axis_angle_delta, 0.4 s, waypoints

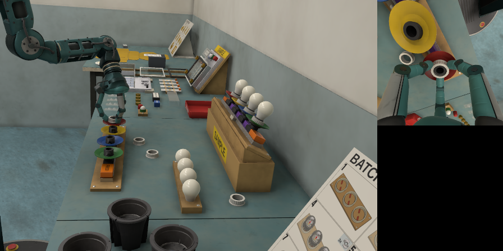R 353 163 876, 0 0 -100, -64 76 0, 34, tips 0 -26 152, 22 13 153, -22 13 153. Base. Camera 643 -1067 1318, -2 94 -34, 100 5 7

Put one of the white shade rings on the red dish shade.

position: 0.0 0.0 0.1; rotation: -0.17 0.98 -0.08 0.1; gripper: 3.8; thumb: 0.0 -0.3 0.0; index: 0.3 0.1 0.0; middle: -0.3 0.1 0.0
base: 0.0 0.0 0.0
